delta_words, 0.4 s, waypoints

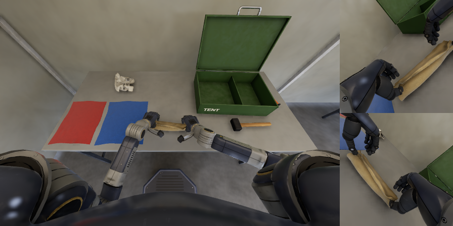R 97 644 318, -6 98 20, -28 -21 94, 35, tips 15 22 124, 21 72 125, 4 72 125, -12 72 121, -27 74 109. L -89 641 341, 6 98 19, -29 20 -93, 30, tips 15 -24 124, 21 -70 125, 4 -70 125, -12 -70 122, -28 -72 110. Base. Head 0 57. Camera 705, 0 84 54, 100 0 0

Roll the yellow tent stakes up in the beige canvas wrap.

R left 7 up 10 away 24 tipnear 9 ccw 1 tipright 3 open 12t500494500i500507500m500507500r500507500l500507500 L right 5 up 7 away 13 tipnear 9 cw 1 tipleft 3 open 15t500509500i500492500m500491500r500492500l500491500 B500500500 E501500
